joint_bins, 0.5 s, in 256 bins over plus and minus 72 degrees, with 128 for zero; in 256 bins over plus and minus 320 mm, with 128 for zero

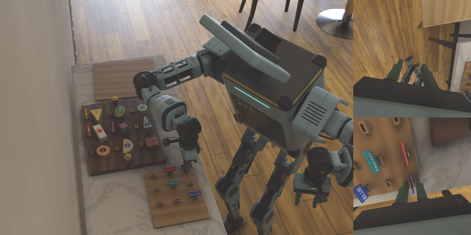R joints 103 29 -87 114 -101 92 117, 417 -83 49, 1 -1 -100, -53 -85 0, 19. L joints -27 92 67 132 102 -101 -98, 328 392 182, 0 0 -100, 59 -80 0, 48. Torso joints 428. Base. Camera 1306 750 1441, -52 -52 -68, -72 70 1

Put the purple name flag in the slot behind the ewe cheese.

128 128 128 128 129 128 127 0 128 128 128 128 128 128 128 111 128 128 128 128
